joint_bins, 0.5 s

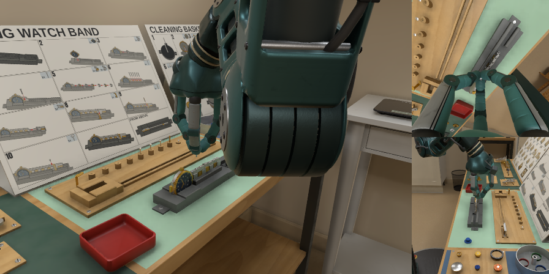R joints 71 5 113 30 -89 137, 248 -320 77, 1 0 -100, -94 35 -1, 0, tips 0 -7 152, 7 4 153, -8 4 152. Torso joints 779. Base. Camera 88 206 295, 25 -90 -35, -96 -28 3

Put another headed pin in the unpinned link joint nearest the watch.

134 125 129 131 127 122 0 128 128 128 128 128 128 128 128 128 128 128 128 128
